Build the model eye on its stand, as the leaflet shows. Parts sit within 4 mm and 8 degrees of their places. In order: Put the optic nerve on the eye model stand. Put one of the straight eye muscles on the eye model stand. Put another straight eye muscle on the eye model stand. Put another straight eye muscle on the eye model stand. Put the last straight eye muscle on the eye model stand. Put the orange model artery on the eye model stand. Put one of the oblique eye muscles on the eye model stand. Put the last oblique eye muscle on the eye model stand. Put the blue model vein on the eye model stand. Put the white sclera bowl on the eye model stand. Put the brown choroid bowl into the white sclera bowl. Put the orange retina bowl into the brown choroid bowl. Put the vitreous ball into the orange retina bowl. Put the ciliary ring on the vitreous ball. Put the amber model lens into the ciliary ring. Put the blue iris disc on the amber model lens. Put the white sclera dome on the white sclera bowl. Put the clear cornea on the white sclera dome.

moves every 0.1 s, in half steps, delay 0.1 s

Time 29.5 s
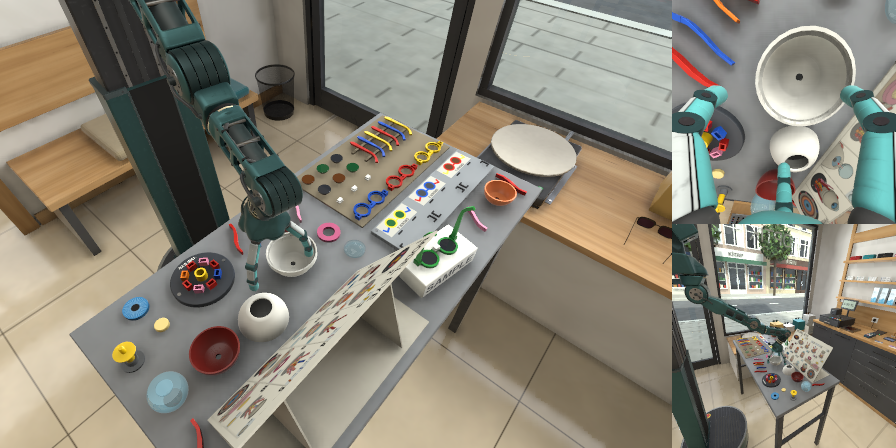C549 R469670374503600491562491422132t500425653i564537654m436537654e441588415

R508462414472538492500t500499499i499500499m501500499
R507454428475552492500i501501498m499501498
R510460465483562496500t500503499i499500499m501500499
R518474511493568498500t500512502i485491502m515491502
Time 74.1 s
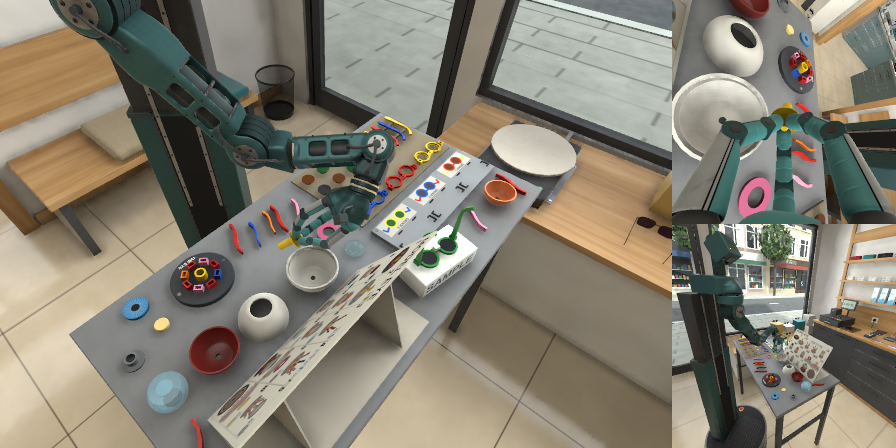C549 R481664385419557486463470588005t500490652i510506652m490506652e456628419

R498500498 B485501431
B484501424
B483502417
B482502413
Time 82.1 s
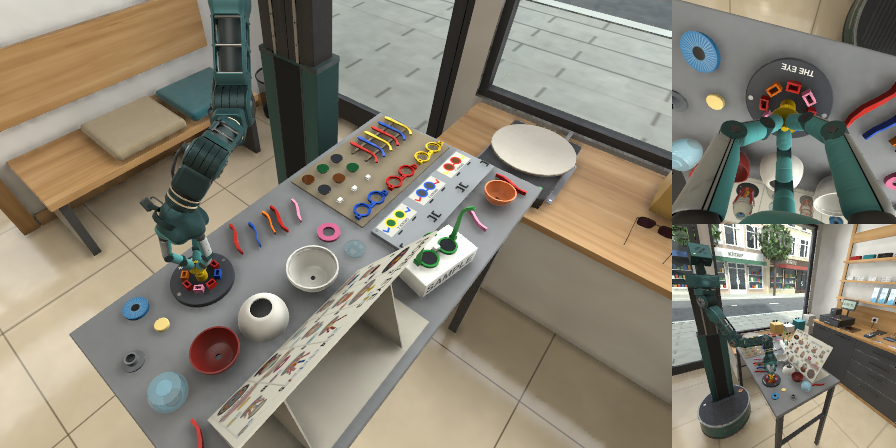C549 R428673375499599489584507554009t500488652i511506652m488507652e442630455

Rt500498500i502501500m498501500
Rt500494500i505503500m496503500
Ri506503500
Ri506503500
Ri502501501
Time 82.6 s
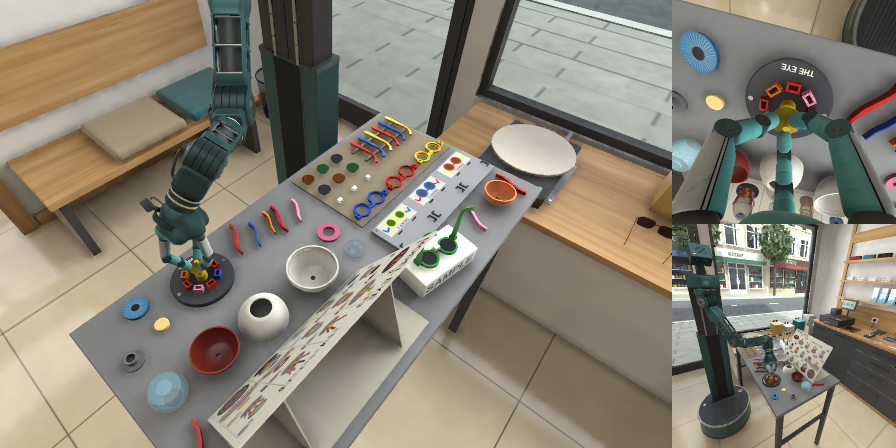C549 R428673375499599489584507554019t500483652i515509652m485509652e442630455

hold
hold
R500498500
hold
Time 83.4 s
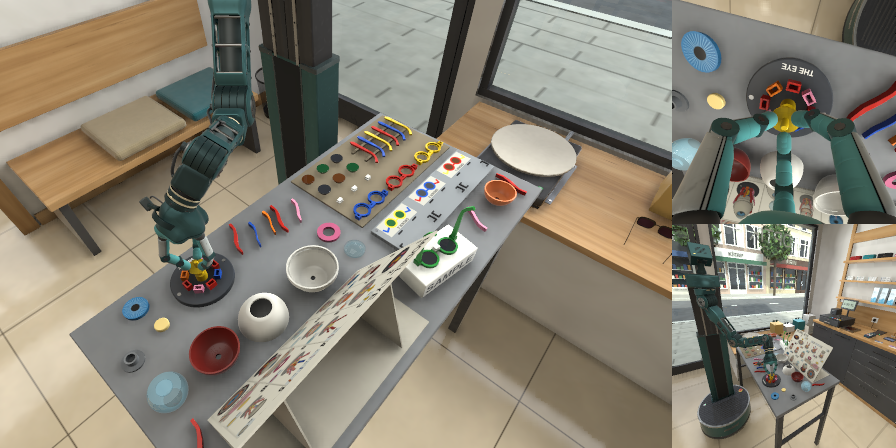C549 R428672375499599489584507554020t500482652i516509653m484509652e442630455

hold
R500488500
R503474501501500502500
R518462503508494505500
R541462506518484506500
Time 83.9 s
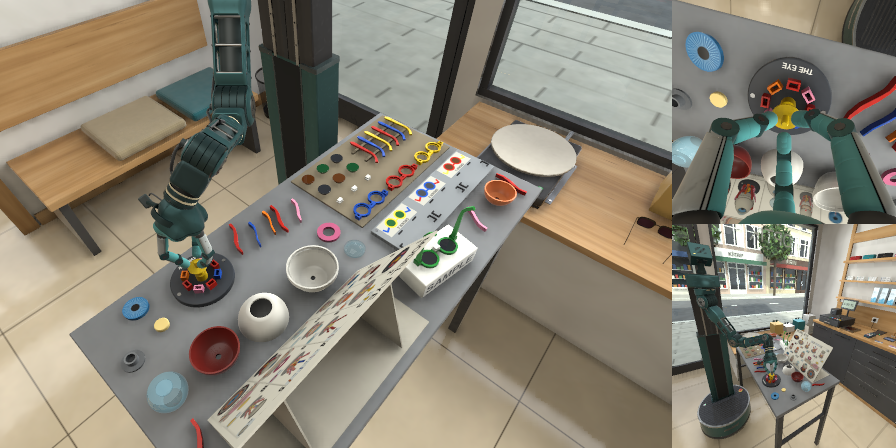C549 R428668375498599490584507554020t500482652i516509653m484509652e443629454

R578482516532472511500
R609508532543462516500
R617524551549456519500
R609530565550454521500
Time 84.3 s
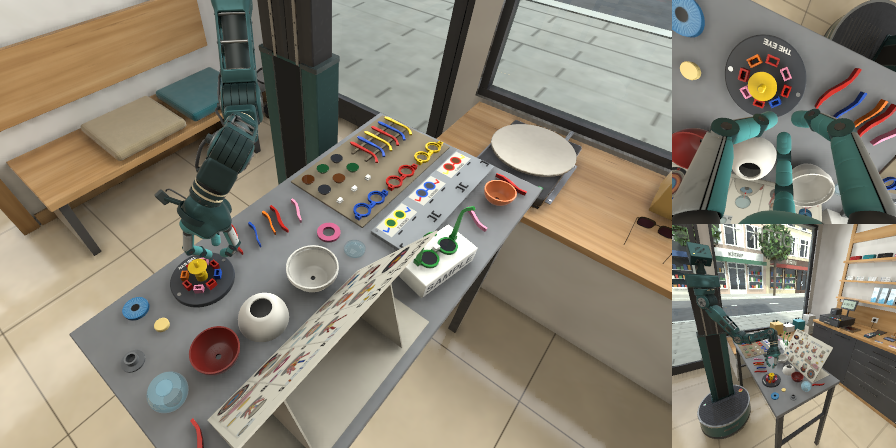C549 R446666381488598513569498572020t500482652i516509653m484509652e454624449

R595532580550456521500
R581534591550458521500
R565532592547460523500
R549532585541464522500
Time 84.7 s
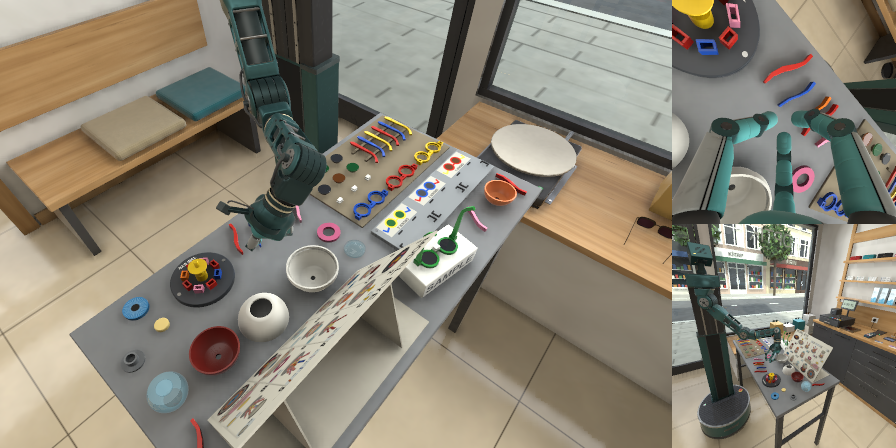C549 R465673400464584541544477587020t500482652i516509653m484509652e467622452

R532534565531474516500
R519534540518484510500
R509522518508492505500
R501508506503498501500
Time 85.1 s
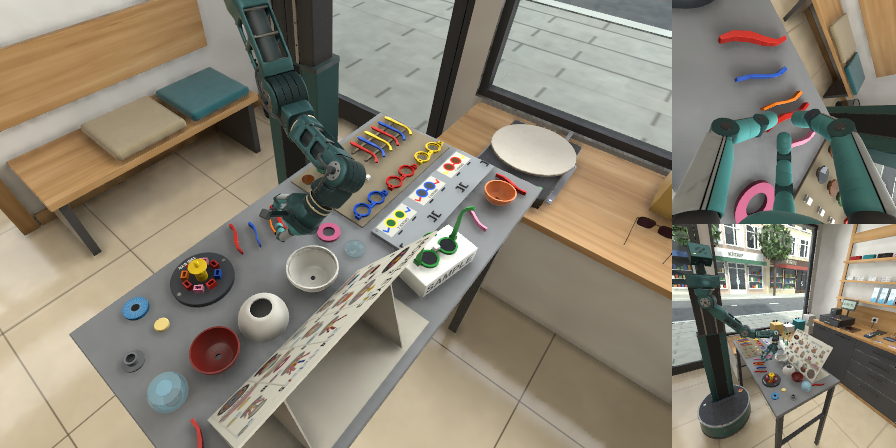C549 R471680412446569548532465588020t500482652i516509653m484509652e473622455

hold
R499500498
hold
hold
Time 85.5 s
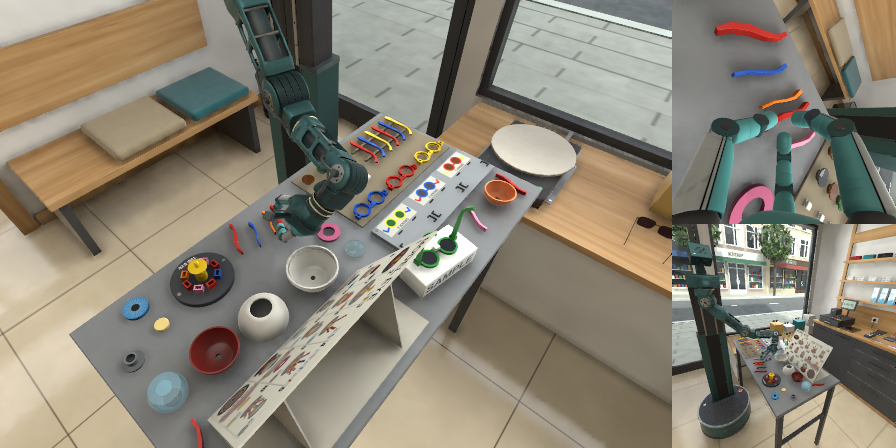C549 R471680412446569548532464588020t500482652i516509653m484509652e473622455

R500508500
R500516500
R500520500
R500520500
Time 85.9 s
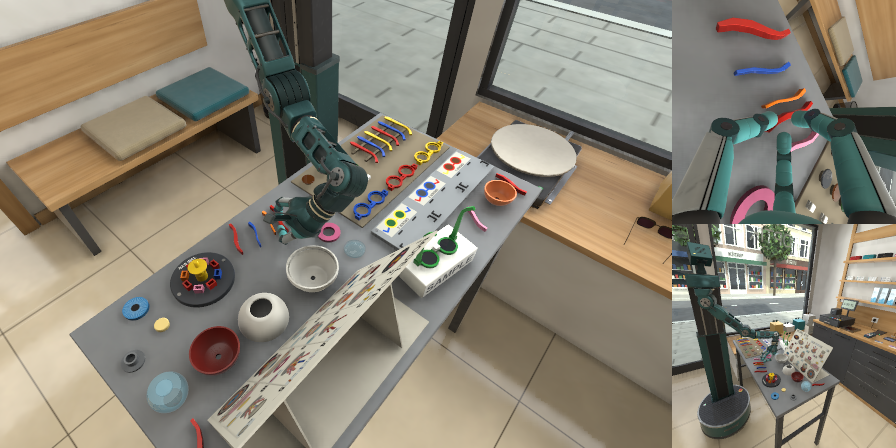C549 R471683412446569548532464588020t500482652i516509653m484509652e473621454

R500518500
R500514500
R500508500
R500508500
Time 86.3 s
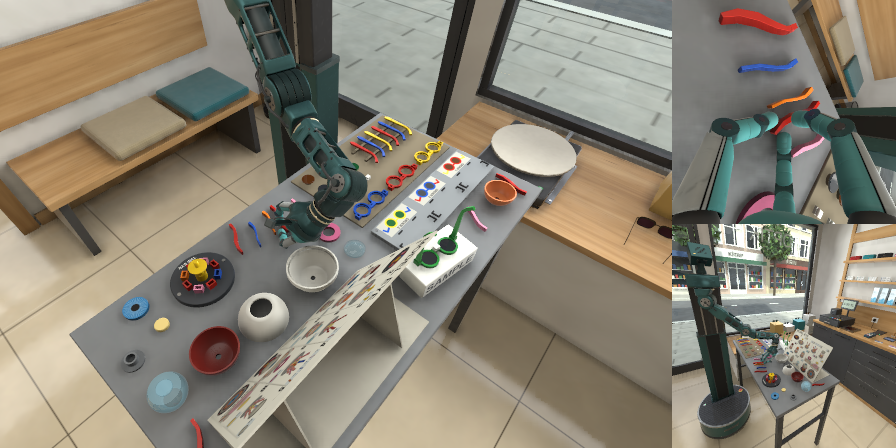C549 R471685412446569548532464588020t500483652i516509653m484509652e474620453

Rt500498501
hold
Rt500497502
Rt500496502m499500501
Rt500500501i497498500m501499501
Rt500503501i495497500m503498501
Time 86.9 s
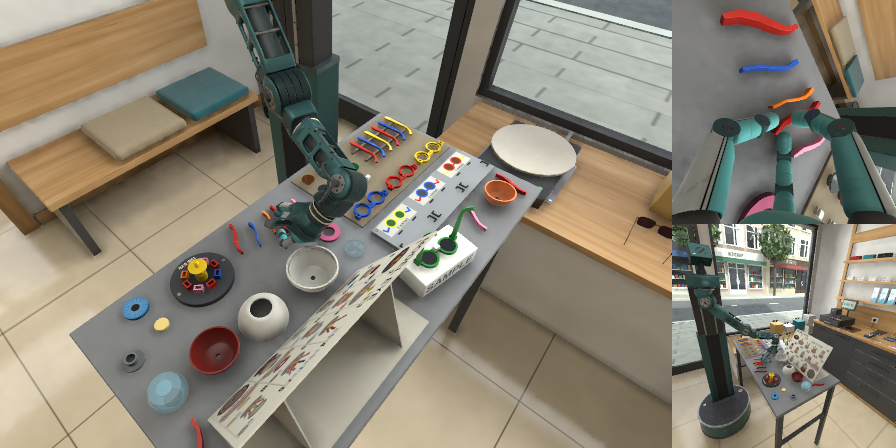C549 R471685412446569548532465588018t500484652i516509653m485509652e474619453

Rm504498501
R499506503t500504500i495497499m504498500
Rt500504501i495497500m504497500
Rt500504501m504497500
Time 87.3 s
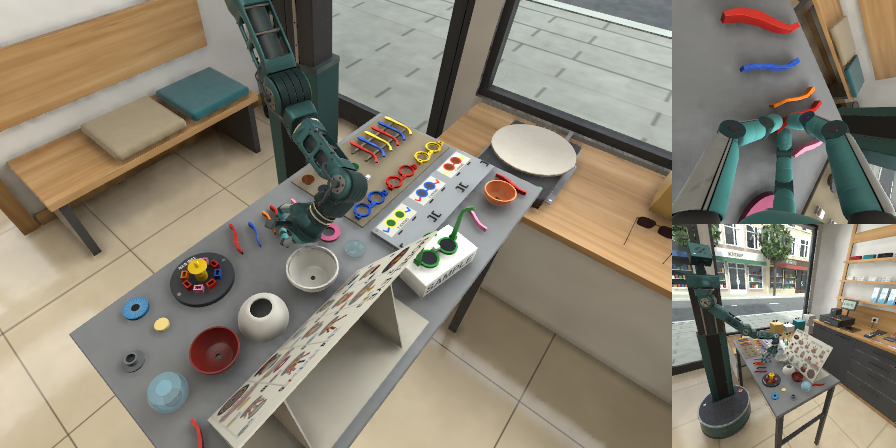C549 R471686412446570548532465588006t500490652i510506652m490506653e474619453

Rt500498500i496498500m499500500
Ri495497499
Rt500505498i496498497m506497497
Rt500508498i493496496m509495496
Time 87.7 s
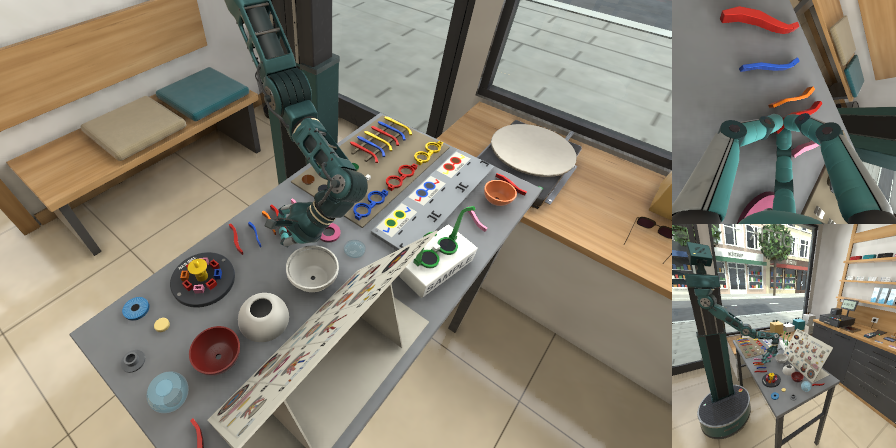C549 R471686412446570548532464588003t500490652i507504653m490506653e474619453

R498502501
R498494501t500507497i492496495m509495495
R499486503t500508496i492495495m511494494
R498474501
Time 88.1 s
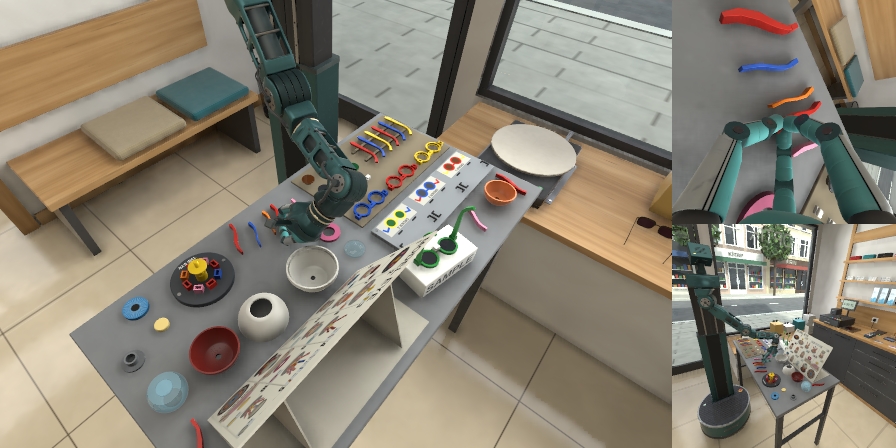C549 R471684412446570548532464588000t500491653i504503651m490505653e473620454

R500466500i497498498m510494494
R498476501i498499499
hold
R500500500i499500500
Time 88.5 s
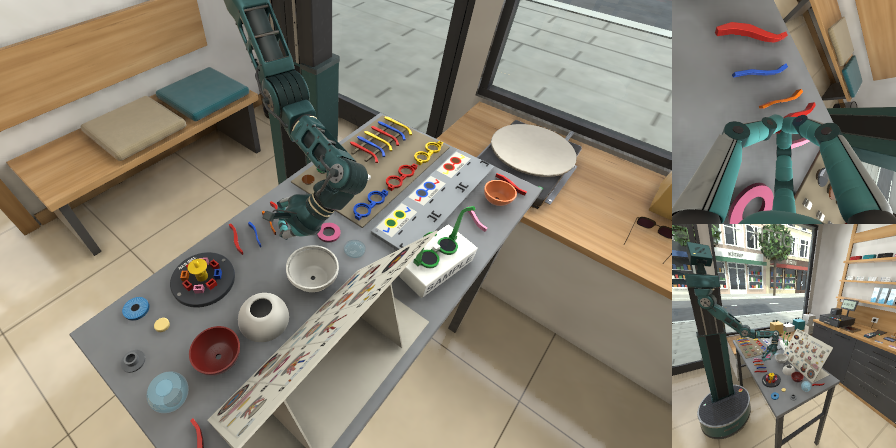C549 R471680412446570548532464588000t500491653i504502650m491505653e473622455

hold
R500496496500502500500
R491484485497516502500
R476470468490530503500
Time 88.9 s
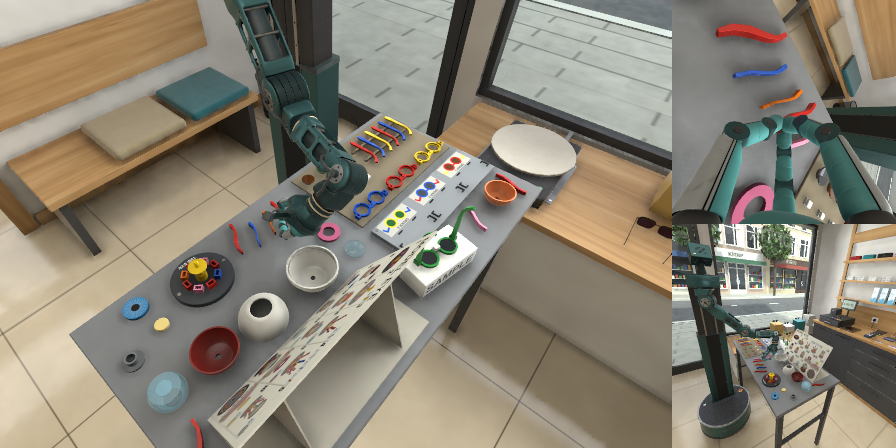C549 R470678410450570551539466586000t500491653i504502651m491505653e473620453

R455462448483544506500
R435458434474552507500
R421452436462554507500m510493494
R413450445452552506500t499509495i498500499m511492493
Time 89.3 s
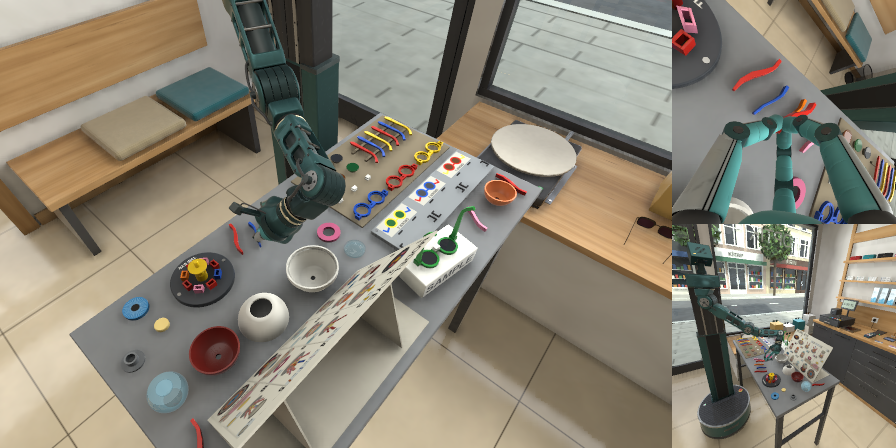C549 R458670398464578551567483573000t500491653i504502651m491505653e466612442

R414450459447550504500t499510495i497499499m512491493
R419450470445548505500t499511494i496499498m513491491
R424454478443544506500t499511494i497499499m512491492
R430462484440542506500t499511494i497499498m512491492
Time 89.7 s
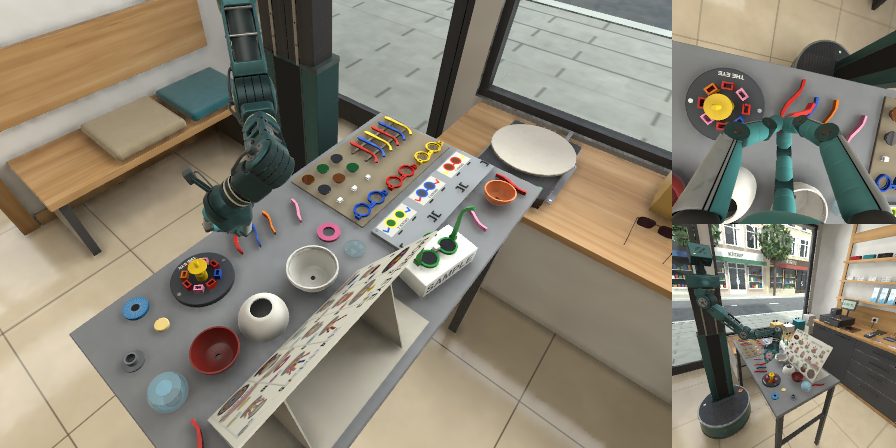C549 R441660390476594526589510545000t500491652i504502651m491505653e455620446

R435470490439538507500t499511494i497499498m512491492
R439476495437536508500t499511494i497499498m512491492
R442480498435536509500t499511494i497499499m512490492
R446484500437534508500t499511494i497499499m512490492
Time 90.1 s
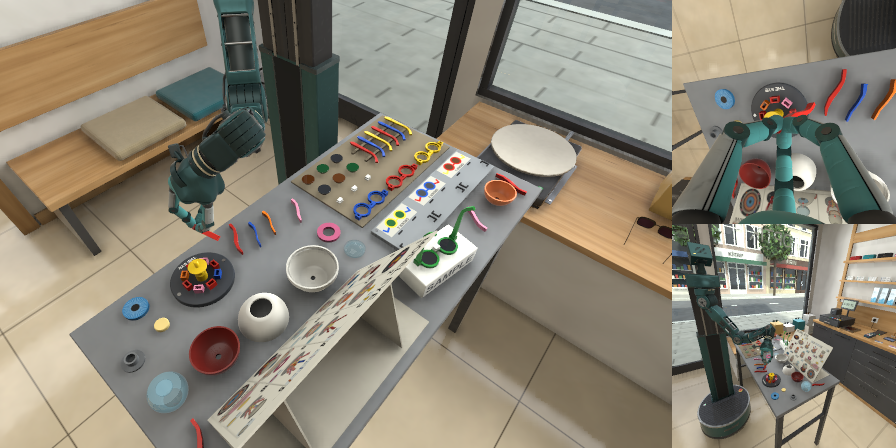C549 R426654387472594482596529504000t500492652i504502651m491505653e449630456

R454490502443528506500t499511494i497499499m512490492
R463496504450524507500t499511494m512490492
R474510504463518504500t499510495i498500499m511491493
R483522503476512503500t499508496i499500500m509492494
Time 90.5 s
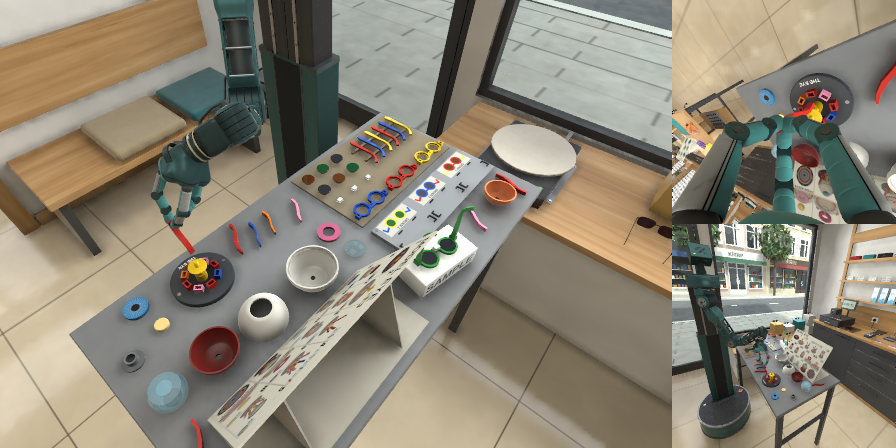C549 R419653387465584458594529481000t500492652i504502651m491505653e446637467

R492518502488506503500t499508496i499500500m509492494
R498508501i499500500m509492494
Rm510492493
Rm510491493
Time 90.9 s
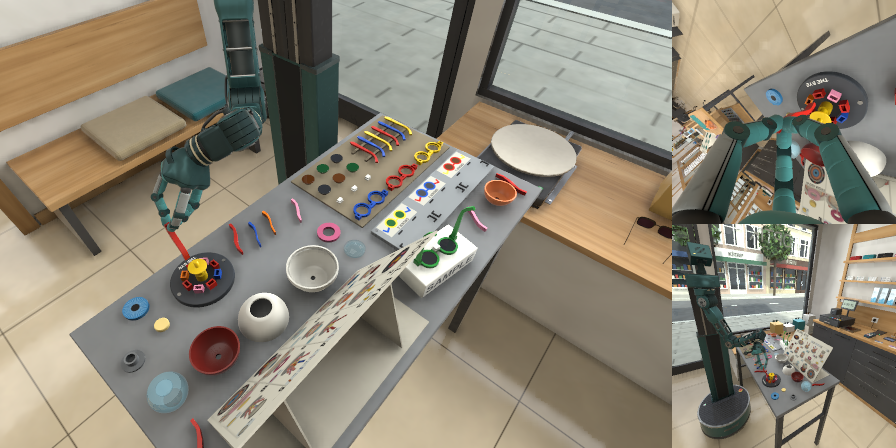C549 R417655387463581455593529477000t500491653i504502651m491505653e446639470

R500502500m510491493
R500512500m509492494
R501522502m509492494
R501524502m509492494
R500522500m510491493
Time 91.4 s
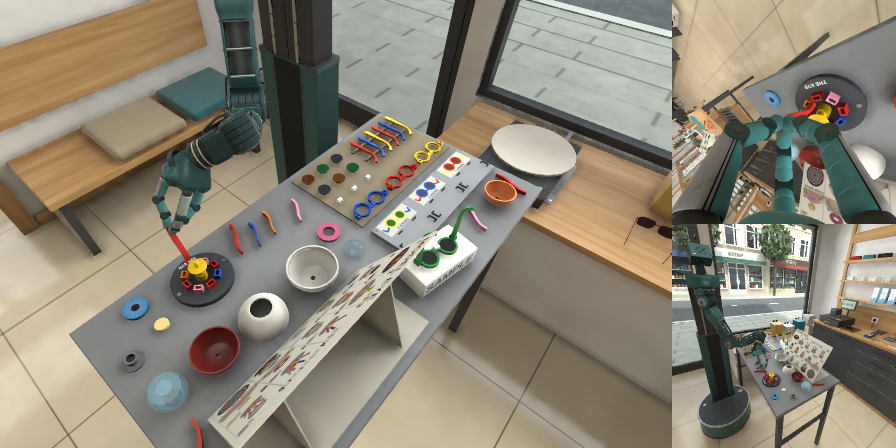C549 R418659387463581455593529477000t500491653i504502651m491505653e446639471

R500518500m510491493
R500512500m509492494
R500510500m509492494
R500512500m509492494
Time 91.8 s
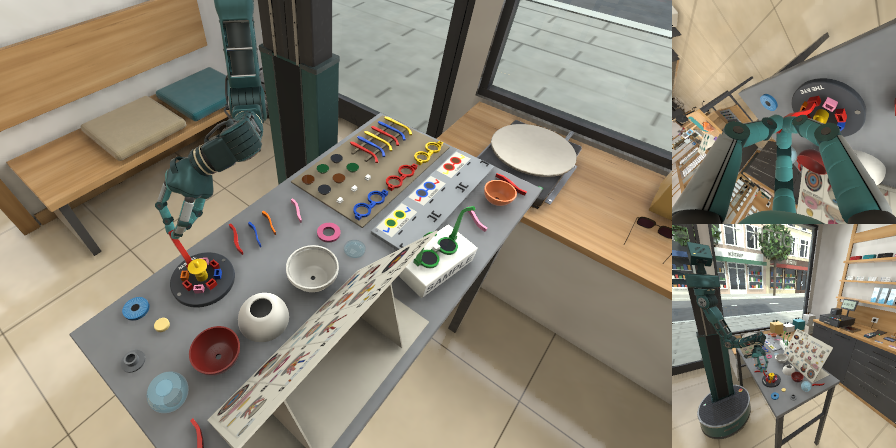C549 R418662387463581455593529477000t500491653i504502651m491505653e446640472

R500512500m510491493
R500510500m510491493
R500510500m509492493
R500510500m509492494
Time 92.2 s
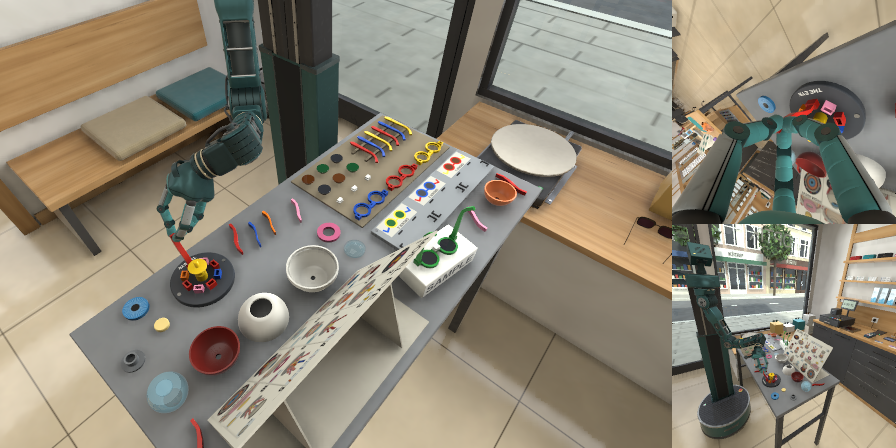C549 R418665387463581455593529477000t500491653i504502651m491505653e446640472

Rm510491493
Rt499509495m510491493
R500504500t499510495i498499499m511490492
Rt499508496i499500500m510491494
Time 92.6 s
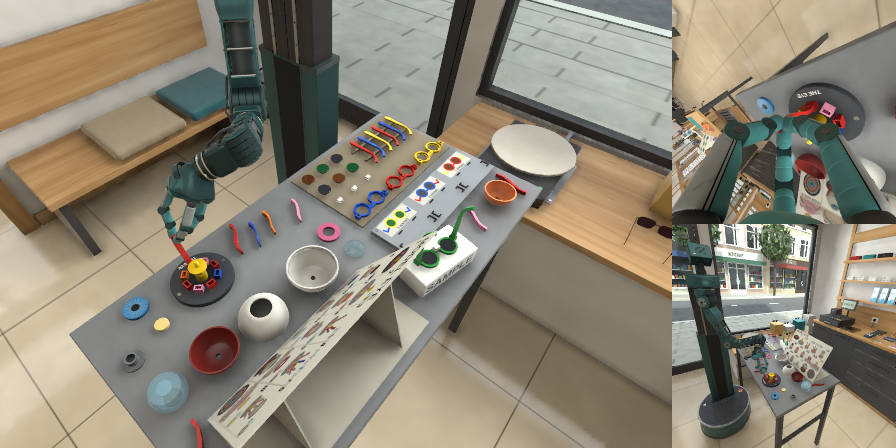C549 R418665387463581455593529477000t500491653i504502651m491505652e446640472

Rt500507496m508493495
Rt500502499m503498499
Rt500499500i501500500m499500500
Rt500499500i502501500m499501500
Rt500499499m498501499
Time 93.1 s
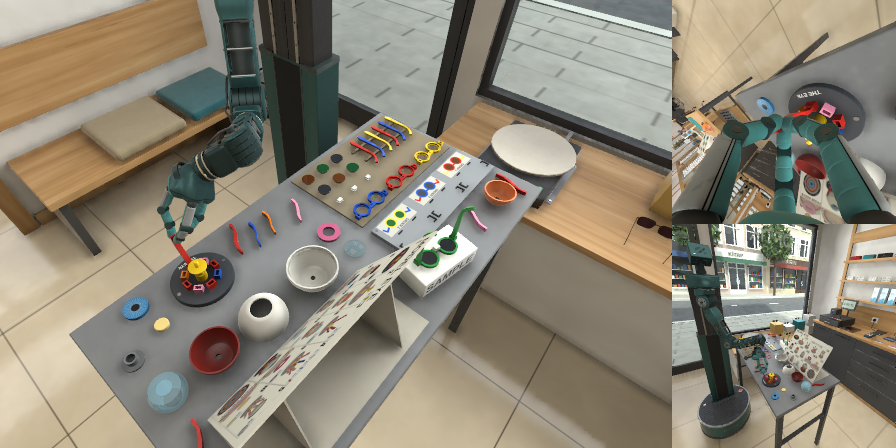C549 R418666388463581455593529477003t500489653i505503651m489506653e446640473

Rt500498499i503502500m498501499
Rt500494500i507504501m495503500
Rt500494500i508505501m495503500
Rm498501500
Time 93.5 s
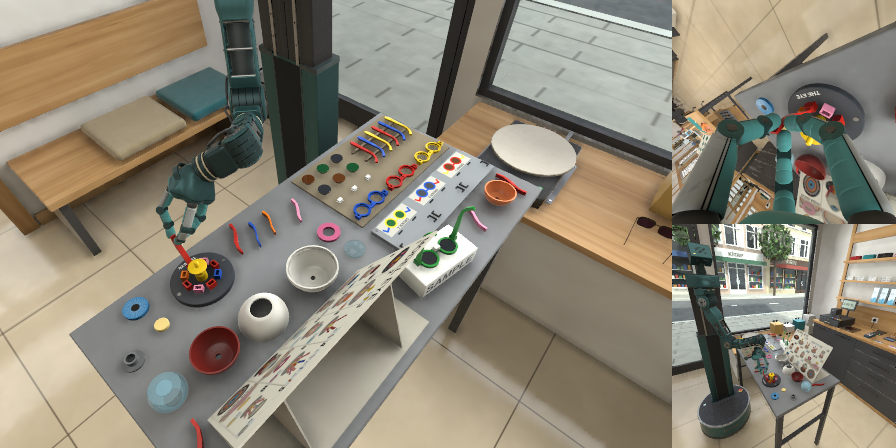C549 R418666387463581455593529477014t500484653i511506652m485509652e446640472

Ri504502501
hold
hold
R503494510
R508488521
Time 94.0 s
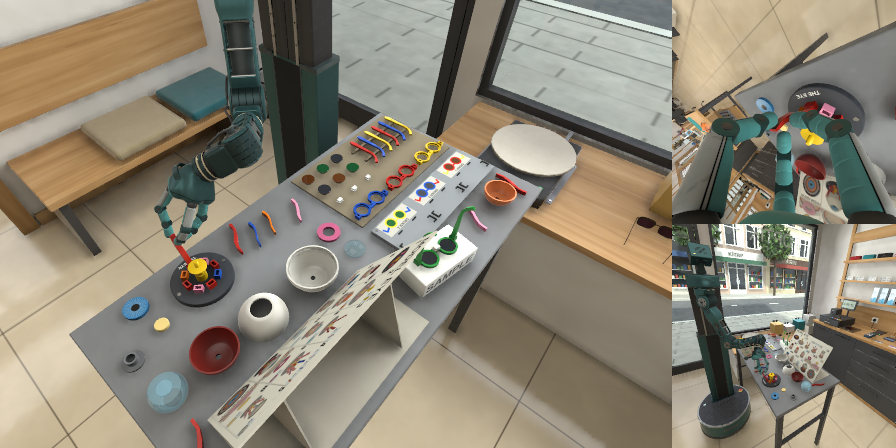C549 R418665387463581455593529477018t500483652i514508652m485509652e446640473

R510482536502502499500
R503478547504504495500
R461486547511510487500
R414496540515518479500
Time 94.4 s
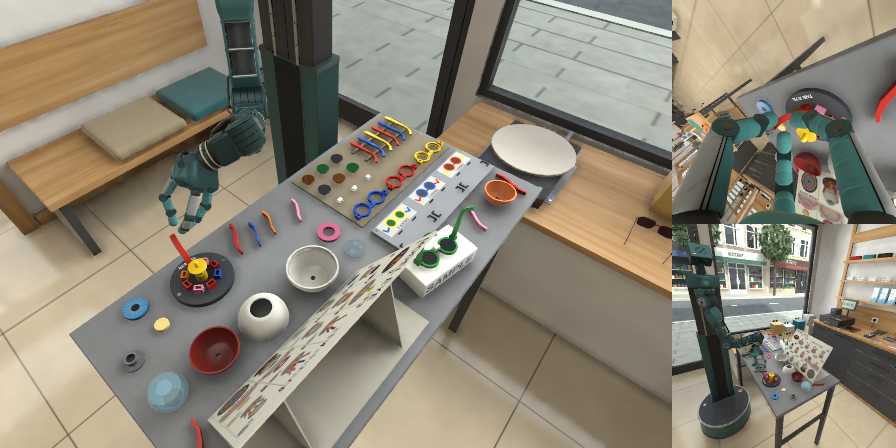C549 R418662396464583457593527475018t500483652i514508652m485509652e444642477

R389506530517524478500
R384514521514526480500
R395516517507524481500
R412516516504520484500
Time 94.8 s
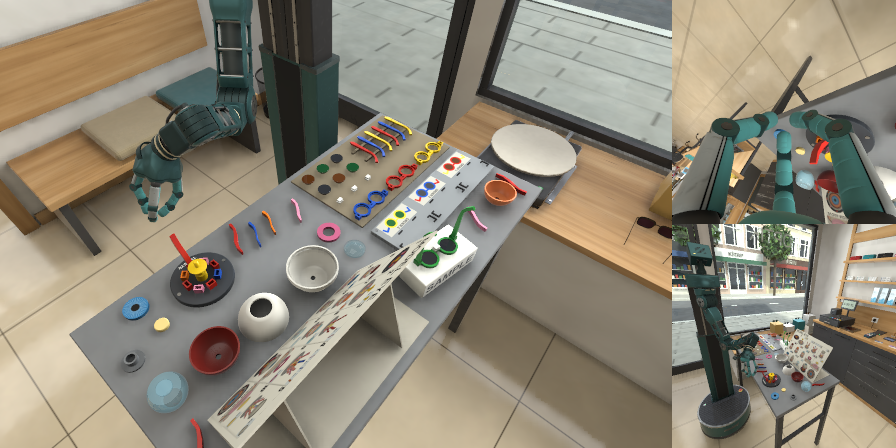C549 R393664403474593473591514460018t500483652i514508652m485509652e434639471

R433514513502516487500
R450512507500514493500
R473506502501508497500
R491502501
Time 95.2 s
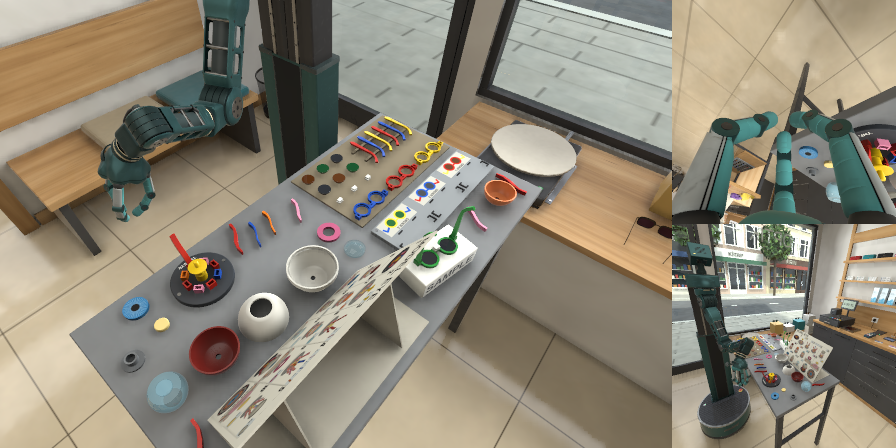C549 R382667405478595476587508452018t500483652i514508652m485509652e429637468

R500500500500500500500
hold
B501500500
B510500500
